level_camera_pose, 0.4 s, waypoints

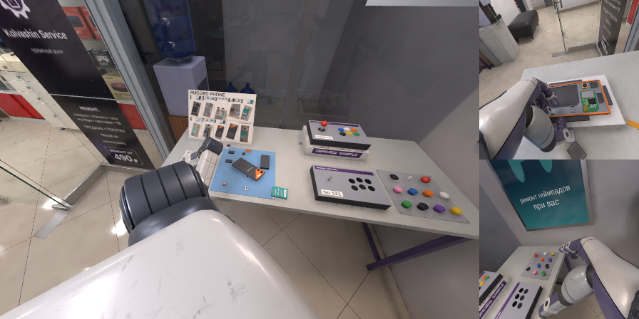R 475 255 65, 18 57 80, 98 -7 -18, 96, tips 15 -12 123, 21 106 124, 4 106 125, -13 107 122, -28 104 102. L -232 625 580, -6 92 38, 99 0 15, 10, tips 18 -29 106, 18 -65 108, 6 -43 74, -10 -40 66, -21 -39 60. Base. Head 57 46. Camera 672, 0 72 69, 100 0 0
R619564266518557580598493482096t500500500i500500500m500500500r500500500l500500500 L442656395494592538599500515010t500500500i500500500m500500500r500500500l500500500 B500500500 E500500

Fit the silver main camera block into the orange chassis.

L448658388471594520556500583010r500500499l499499499
